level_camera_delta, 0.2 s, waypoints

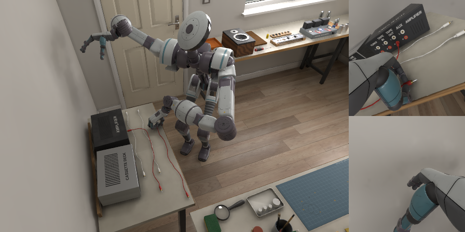R -536 724 1313, -42 65 -63, -89 -19 40, 119, tips 21 -14 152, 30 130 154, 6 130 155. L -180 1275 1179, -2 100 0, 90 2 44, 0, tips 24 -43 134, 27 -71 136, 9 -54 93. Base. Camera 1277, -3 70 71, 100 4 0

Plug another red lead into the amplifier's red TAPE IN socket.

R500500500 L499488498500499500500t502489494i503511493m500500497 B500500500
